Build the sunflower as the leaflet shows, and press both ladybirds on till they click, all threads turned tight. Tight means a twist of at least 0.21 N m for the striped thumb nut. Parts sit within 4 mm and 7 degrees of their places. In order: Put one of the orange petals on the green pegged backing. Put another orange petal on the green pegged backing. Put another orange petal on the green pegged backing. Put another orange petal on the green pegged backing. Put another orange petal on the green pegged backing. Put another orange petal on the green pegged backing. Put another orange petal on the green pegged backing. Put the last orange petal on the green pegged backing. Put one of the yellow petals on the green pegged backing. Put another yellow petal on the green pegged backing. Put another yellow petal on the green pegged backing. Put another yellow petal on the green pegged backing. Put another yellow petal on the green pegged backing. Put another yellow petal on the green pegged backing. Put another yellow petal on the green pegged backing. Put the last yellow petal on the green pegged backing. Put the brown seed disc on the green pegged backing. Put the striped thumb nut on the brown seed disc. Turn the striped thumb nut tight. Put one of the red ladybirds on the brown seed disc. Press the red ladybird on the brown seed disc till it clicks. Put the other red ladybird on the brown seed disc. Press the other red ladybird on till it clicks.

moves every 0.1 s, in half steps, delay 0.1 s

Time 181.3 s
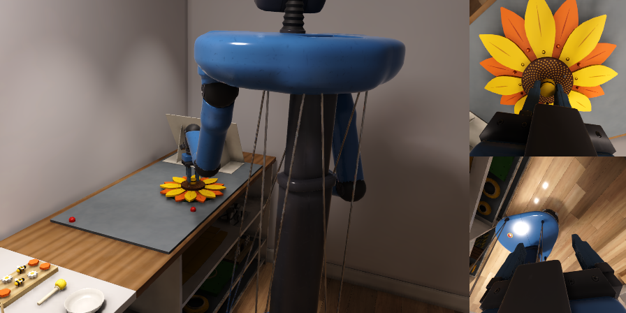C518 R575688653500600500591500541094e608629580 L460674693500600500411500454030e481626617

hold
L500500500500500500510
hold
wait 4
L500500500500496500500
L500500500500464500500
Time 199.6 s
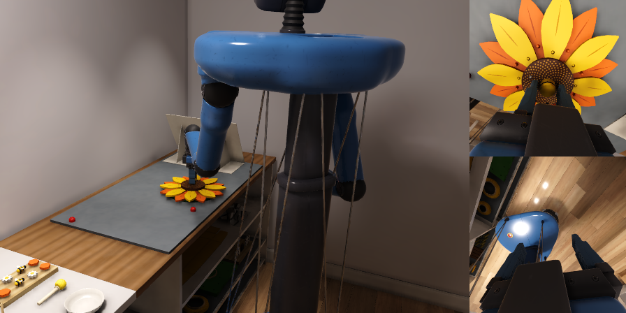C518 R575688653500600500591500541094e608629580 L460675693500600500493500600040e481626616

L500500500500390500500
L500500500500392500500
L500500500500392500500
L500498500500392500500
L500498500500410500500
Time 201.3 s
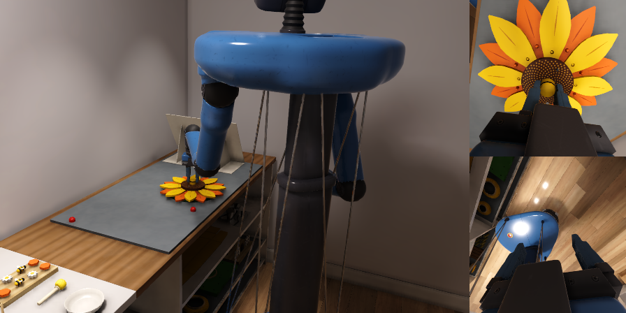C518 R575688653500600500591500541094e608629580 L460675693500600500400500509030e481626617

L500502500500606500500
L500502500500608500500
L500502500500608500500
L498502499500608500500
L498502499500610500500
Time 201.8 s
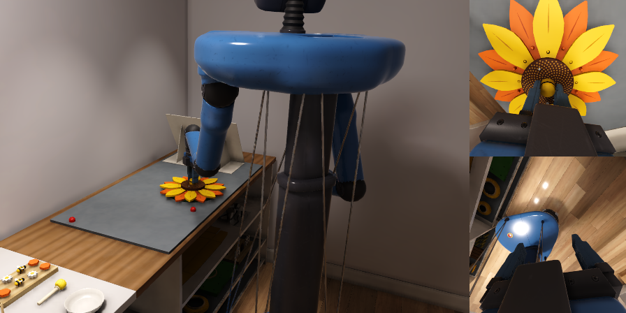C518 R575688653500600500591500541094e608629580 L460675693500600500451500587030e481626617

L498502499500610500500
L498502499500608500500
L500502500500608500500
L500502500500608500500
L500502500500610500500
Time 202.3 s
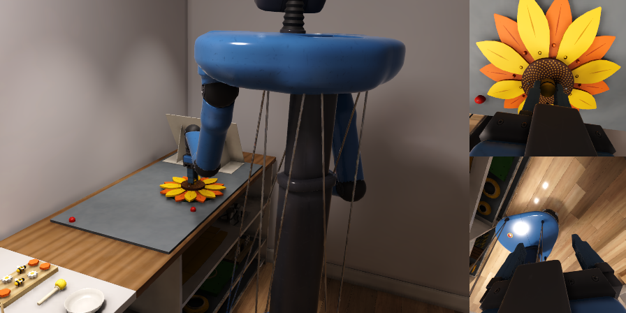C518 R576688653500600500591500541094e608629580 L460675693500600500549500587030e481626616

L500502500500610500500
L498502499500608500500
L498502499500608500500
L500502500500608500500
L500502500500608500500
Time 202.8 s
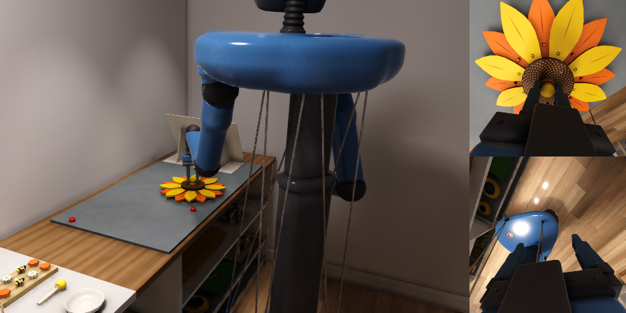C518 R576688653500600500591500541094e608629580 L460675693500600500600500503030e481626616

L500502500500608500500
L500502500500608500500
L500502500500610500500
L500502500500610500500
L500502500500608500500
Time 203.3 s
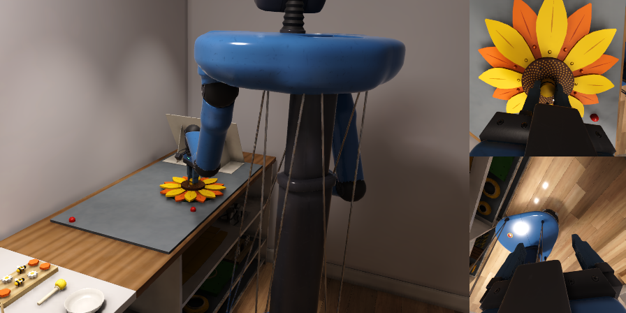C518 R575688653500600500591500541094e608629580 L460675693500600500562500422030e481626616

L500502500500608500500
L500502500500608500500
L500502500500608500500
L501502498500610500500
L501502498500610500500
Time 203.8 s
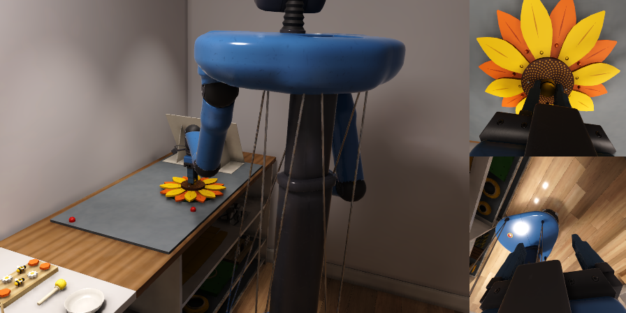C518 R575688653500600500591500541094e608629580 L460675693500600500456500410030e481626616

L501502498500592500500
L500502500500548500500
L500502500500514500500
hold
hold
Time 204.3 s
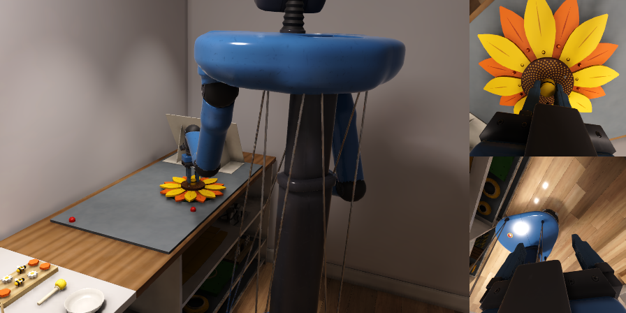C518 R575688653500600500591500541094e608629580 L460675693500600500411500454030e481626616

L499502497500500500510
hold
hold
hold
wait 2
L501500503500482500500
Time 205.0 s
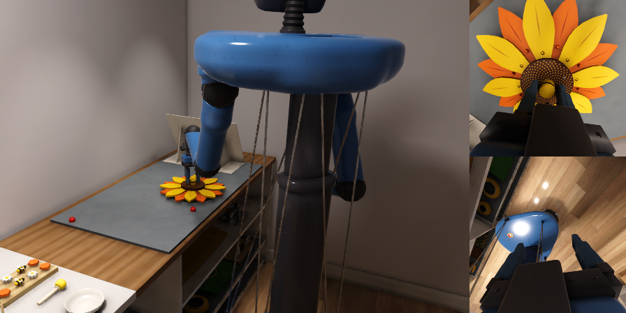C518 R575688653500600500591500541094e608629580 L460675693500600500411500454040e481626616

L502498501500440500500
L500498500500406500500
L500498500500396500500
L500498500500394500500
L500498500500392500500
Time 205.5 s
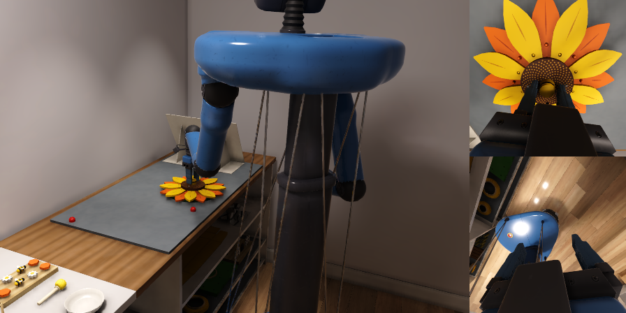C518 R575688653500600500591500541094e608629580 L460675693500600500453500412040e481626616

L500500500500392500500
L500500500500394500500
L500500500500394500500
L500500500500392500500
L500500500500392500500
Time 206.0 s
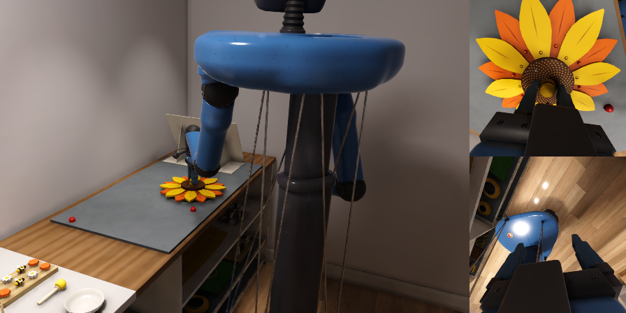C518 R575688653500600500591500541094e608629580 L460675693500600500550500413040e481626616

L500498500500392500500
L500498500500394500500
L500500500500394500500
L501500498500392500500
L500500500500392500500
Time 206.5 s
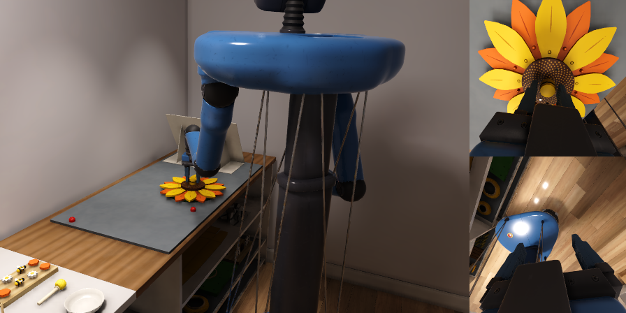C518 R575688653500600500591500541094e608629580 L460675693500600500600500497040e481626616

L500500500500394500500
L500500500501394498500
L500498500501410498500
L500498500500450500500
hold
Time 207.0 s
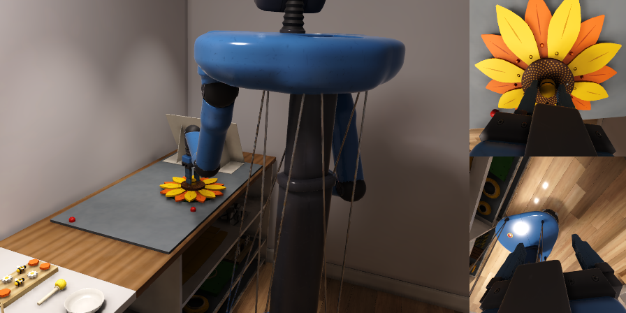C518 R575688653500600500591500541094e608629580 L460675693500600500559500581040e481626616

hold
L500500500500500500480
hold
hold
hold
hold
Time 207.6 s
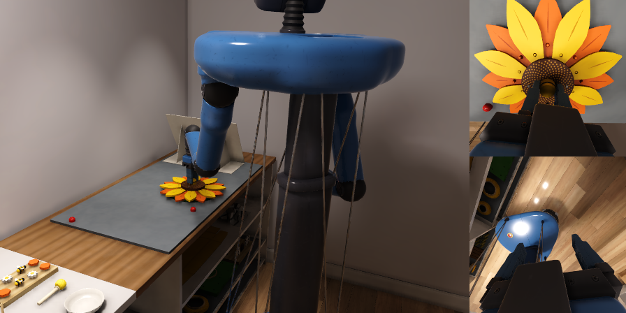C518 R575688653500600500591500541094e608629580 L460675693500600500553500584031e481626616

hold
L501500498500518500500
L501500498500558500500
L501502498500592500500
L501502498500604500500
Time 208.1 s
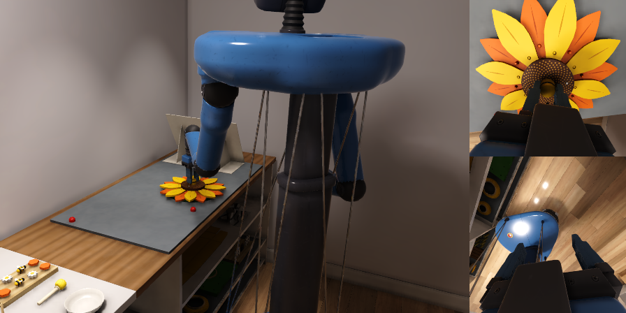C518 R575688653500600500591500541094e608629580 L460675693500600500576500565030e481626616

L501504498500604500500
L501504498500604500500
L499504497500604500500
L499506497498606499500
L499506497497606501500
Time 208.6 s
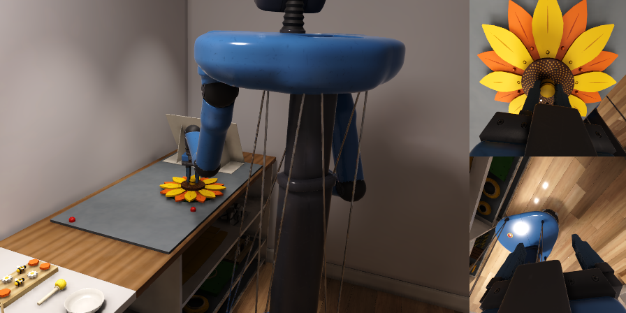C518 R575688653500600500591500541094e608629580 L460675693500600500596500472030e481626616

L498506499500606500500
L498506499500604500500
L498506499500604500500
L498506499499606502500
L498506499499606502500
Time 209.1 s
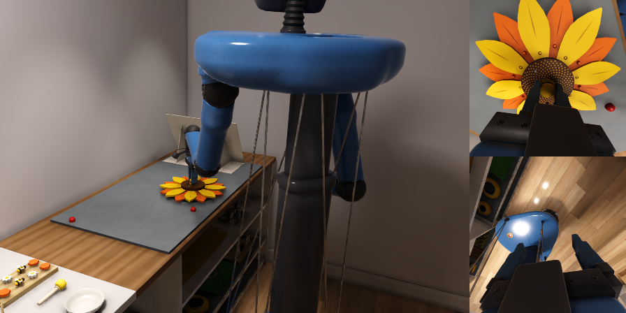C518 R576688653500600500591500541094e608629580 L460675693500600500529500404030e481626617

L498504499500604500500
L500504500500606500500
L500504500500590500500
L500504500500550500500
hold
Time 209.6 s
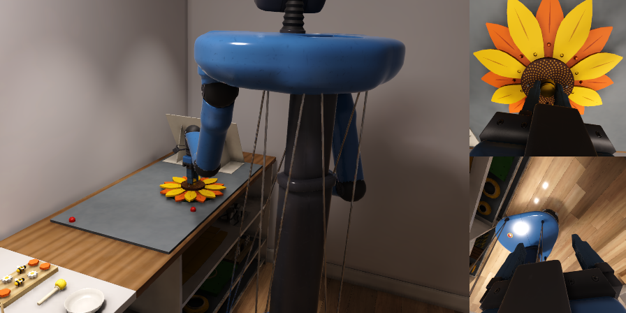C518 R575688653500600500591500541094e608629580 L460675693500600500445500416031e481626616

hold
hold
hold
L500500500500500500500
hold
hold
hold
L500500500500500500512
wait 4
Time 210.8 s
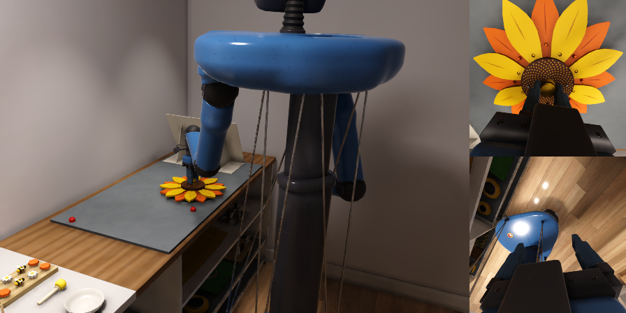C518 R575688653500600500591500541094e608629580 L460675693500600500443500418036e481626616

hold
L500498500
L500490500500502500500
L501480498
L501470498
L501468496500498500500
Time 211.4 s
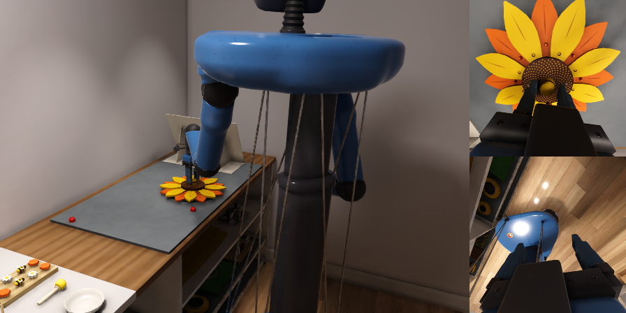C518 R575688653500600500591500541094e608629580 L460674693500600500442500418042e481626616

L501472484503488502500
L503482468508476503500
L506492448512464501500
L507500432514452500500
L508508421513442499500
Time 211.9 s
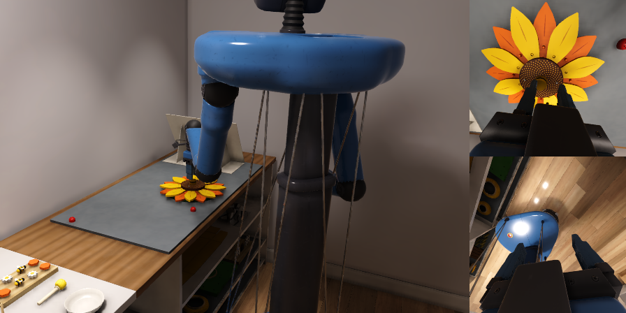C518 R575688653500600500591500541094e608629580 L460667686498600506457504410042e483630609

L510514415509438497500
L511518413506436495500
L509518412502434494500
L508518414497436493500
L509520416494438491500
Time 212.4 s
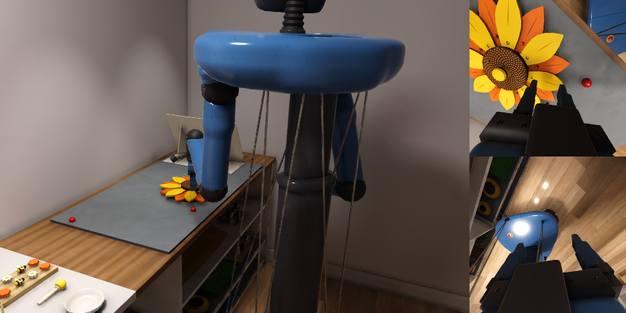C518 R575688653500600500591500541094e608629580 L463671663496599512514513402042e490637584

L509522424490444490500
L508524435488452492500
L507524451489464495500
L504522469491476496500
L502516482494486498500
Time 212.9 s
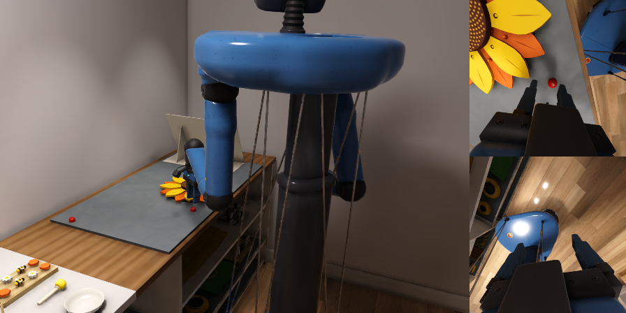C518 R575688653500600500591500541094e608629580 L465677644499600503559503420042e494638570

L501508491497492501500
L501504496
hold
hold
hold
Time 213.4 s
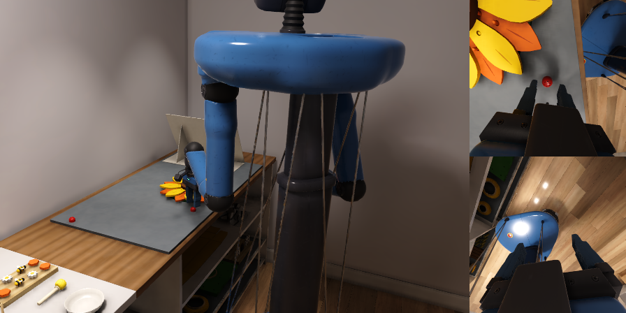C518 R575688653500600500591500541094e608629580 L466679641499600500565501424042e495638569

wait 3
L499506502499500497500
L499516502499498497500
L499524502
L500528500
L501522498
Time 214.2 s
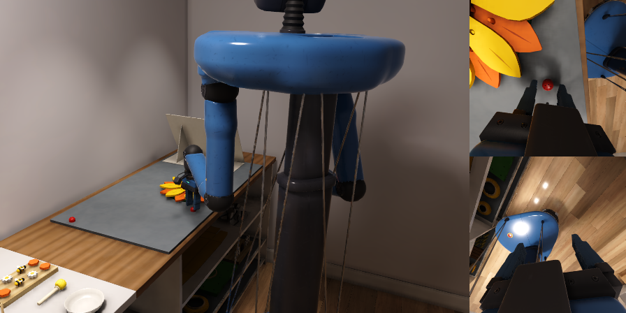C518 R575688653500600500591500541094e608629580 L465683642500600499566499425042e495638569

L501514498500500500471
hold
hold
hold
hold
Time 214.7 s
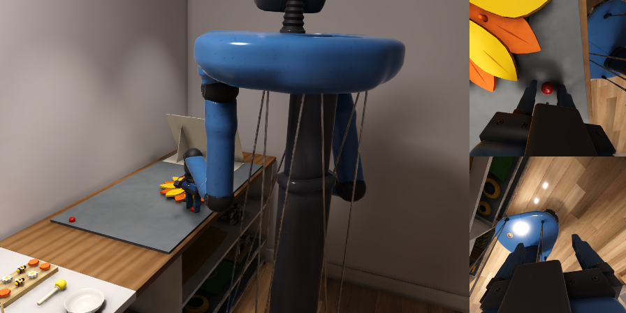C518 R575688653500600500591500541094e608629580 L465686641500600499566499425042e495638568

hold
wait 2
L500498500
L500486500
L499472504
L496466517500494500500
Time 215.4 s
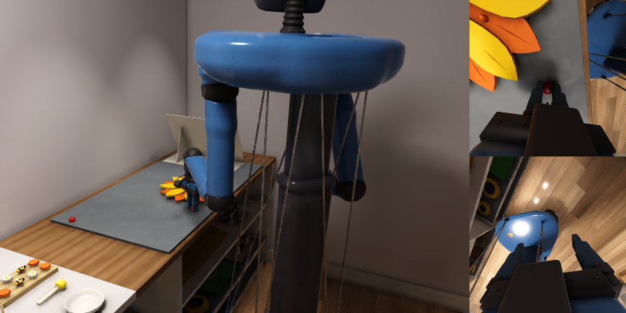C518 R575688653500600500591500541094e608629580 L465685641500600500566499425023e495638568

L494466534500488500500
L487468561500482500500
L481472584500474500500
L476474600500468500500
L476476607500466500500
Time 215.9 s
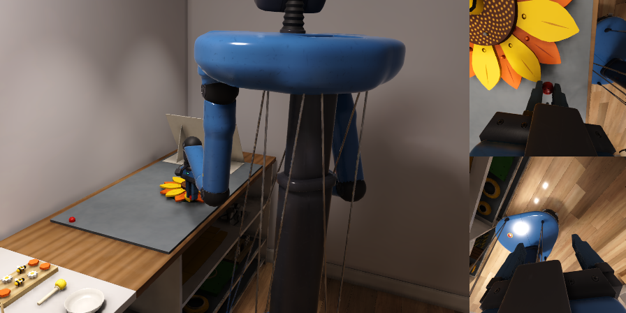C518 R575688653500600500591500541094e608629580 L463676654500600499576499435023e490637582

L476480602501468498500
L480486590503472499500
L484496569502478501500
L489506548502484501500
L494508527502492501500
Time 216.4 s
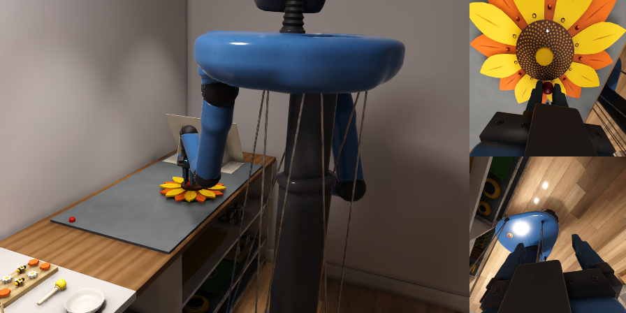C518 R575688653500600500591500541094e608629580 L457672680501600499591499458023e482631606

L498506513500496500500
L499504504
hold
hold
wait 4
L502506501
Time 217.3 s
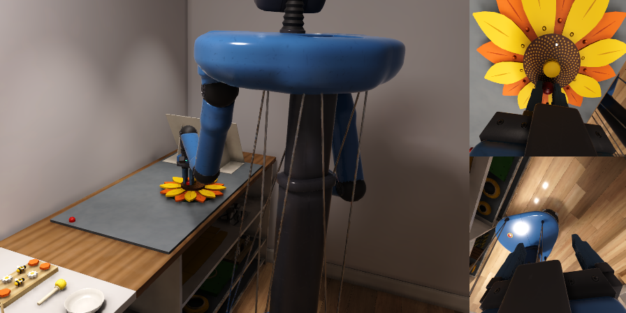C518 R575688653500600500591500541094e608629580 L456674684501600500593499462023e481629609

L502512501
L502512501
L500510500
L500508500
L500508500
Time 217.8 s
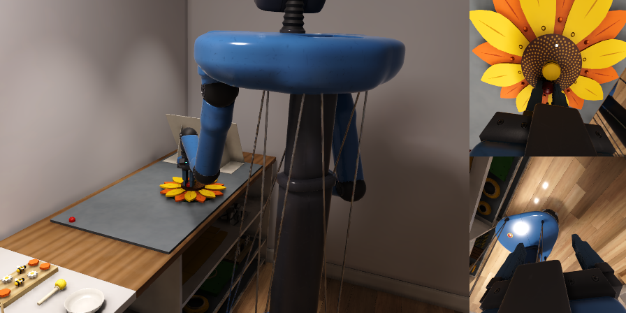C518 R575688653500600500591500541094e608629580 L456676684501600499593499462023e481629609

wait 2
L500508500
L500512500
L500516500
L500518500
L500520500
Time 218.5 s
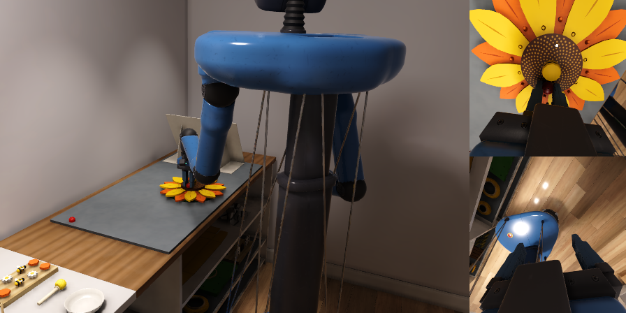C518 R576688653500600500591500541094e608629580 L456677684500600500593500462023e481629609

hold
hold
L500522500
L500524500
hold
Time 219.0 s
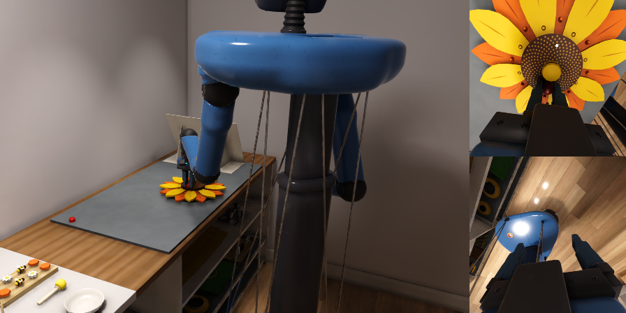C518 R576688653500600500591500541094e608629580 L456677684500600500593500462023e481630609

hold
hold
hold
L500512500
L500506500
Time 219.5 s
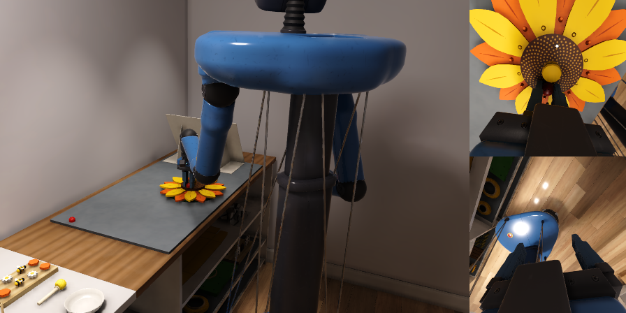C518 R576688653500600500591500541094e608629580 L456677684500600500593500462022e481630609

L500500500
L500496500500500500510
L500496500500500500509
hold
hold
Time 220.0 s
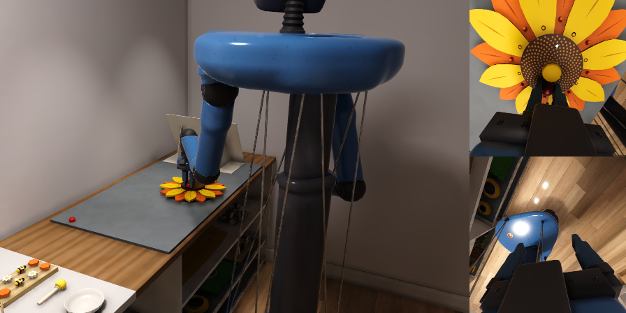C518 R575688653500600500591500541094e608629580 L456677684501600500593499462030e481630609

L500498500
L500490500
L500480500
L500476500502500501500
L501476498
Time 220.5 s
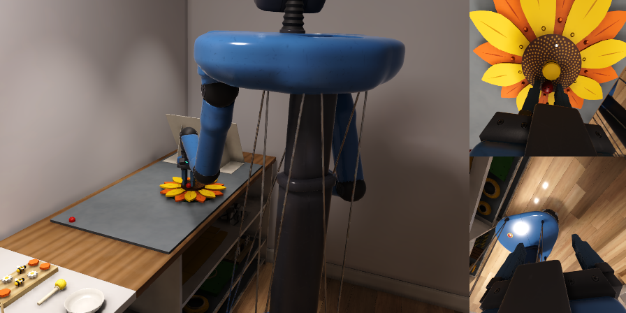C518 R575688653500600500591500541094e608629580 L456675684501600500593499462031e481629609

L501486498
hold
L500500500
L500500500500500500469
hold
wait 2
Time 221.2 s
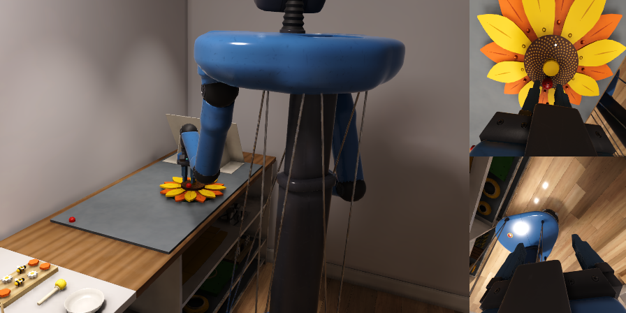C518 R575688653500600500591500541094e608629580 L456672684500600500593500462031e481629609

hold
hold
hold
hold
hold
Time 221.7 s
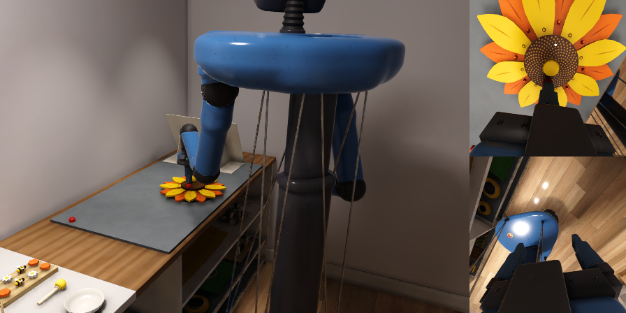C518 R575688653500600500591500541094e608629580 L456672684500600500593500462000e481629609

L500502500
L500508500
L500512500
L500512500
L500512500
L501516498
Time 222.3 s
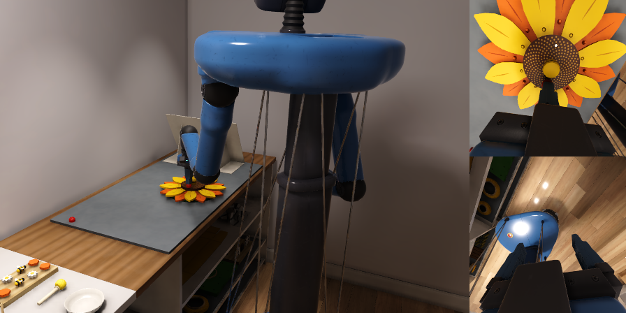C518 R575688653500600500591500541094e608629580 L456673684500600501593500462000e481629609

L499522497
L499526497
hold
hold
hold
L499510497
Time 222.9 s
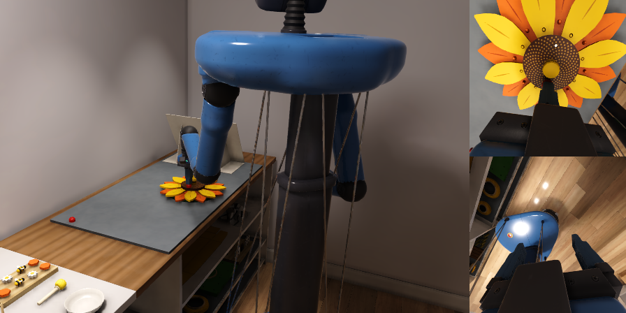C518 R576688653500600500591500541094e608629580 L456674684500600501593501462000e481630609

L499498497
L498484499
L497472498
L483480486500498500500
L463496470500494500540
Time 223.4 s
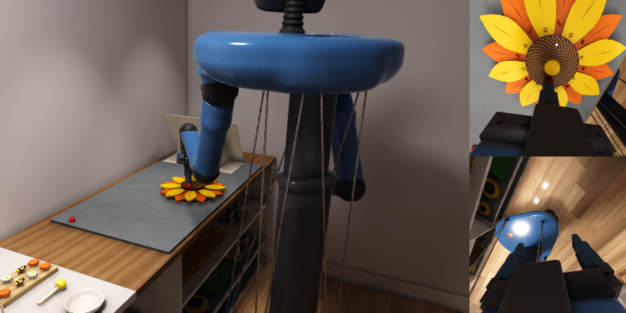C518 R575688653500600500591500541094e608629580 L456671684500600500593500462000e481629609

L438504456500492500540
L422508444500490500540
L410508436500488500540
L404508432500486500540
L401508428499486502527
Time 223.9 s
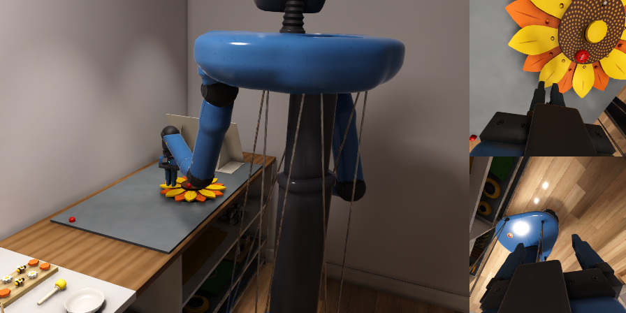C518 R575688653500600500591500541094e608629580 L435671669501600501596500471022e476631603

L401508428499488502500
L402508431499488502500
L402508431500486500500
L402508431500486500500
L400508430499486502500
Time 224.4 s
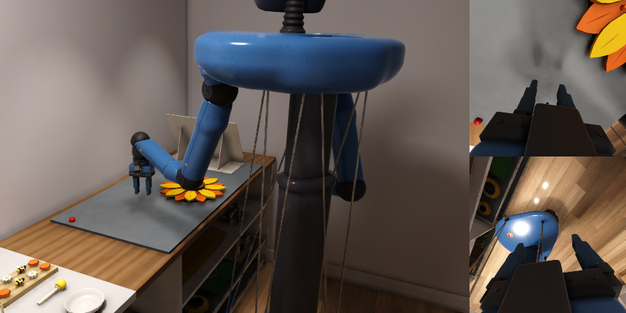C518 R575688653500600500591500541094e608629580 L408674650501600501599499484042e468631597

L400508430499486502500
L401508428499486502500
L403508429499488502500
L402508431499488502500
L402508431499486502500
